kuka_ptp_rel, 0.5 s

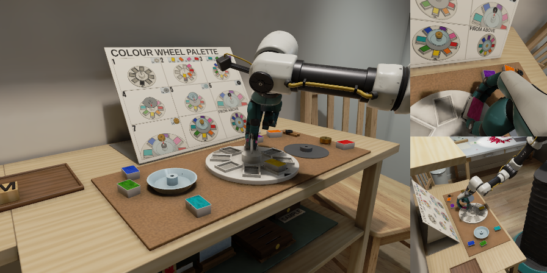R joints 6 30 91 1 -81 76, 433 -485 46, 9 12 -99, 31 -95 -9, 36, tips 15 21 124, 24 72 125, 7 72 125, -10 43 56, -22 41 51. Torso joints 386. Base. Camera 236 162 256, 43 -86 -29, -89 -45 -1

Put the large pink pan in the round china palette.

PTP_REL {A1 1.02, A2 -1.67, A3 -1.77, A4 -3.60, A5 -0.59, A6 -1.00}
GRIP(20.8)
SET_little({little_x -0.5, little_y 0.9, little_z -0.4})
